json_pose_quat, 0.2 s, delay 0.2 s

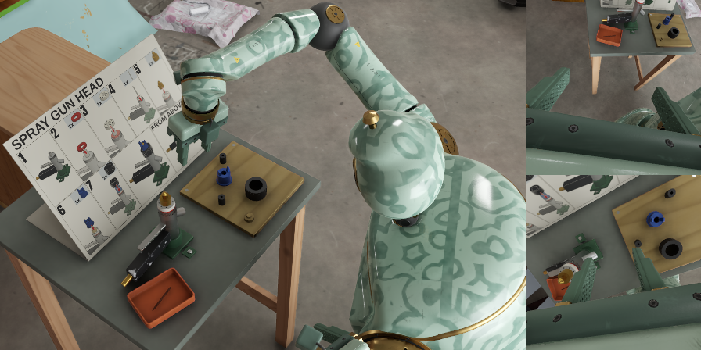R 573 -161 194, 17 -5 -98, -52 -85 -5, 50. L 276 272 317, 61 -45 -65, -60 -80 0, 110. Base. Camera 213 651 1125, 17 -64 -75, -96 -27 1
{"right": {"position": [0.573, -0.161, 0.194], "rotation": [0.001, -0.958, 0.274, -0.089], "gripper": 0.050}, "left": {"position": [0.276, 0.272, 0.317], "rotation": [0.129, 0.862, -0.286, 0.398], "gripper": 0.110}, "base": [0.000, 0.000, 0.000]}

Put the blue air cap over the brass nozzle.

{"right": {"position": [0.551, -0.234, 0.135], "rotation": [-0.004, -0.979, 0.142, -0.149]}, "left": {"rotation": [0.128, 0.862, -0.286, 0.398]}}
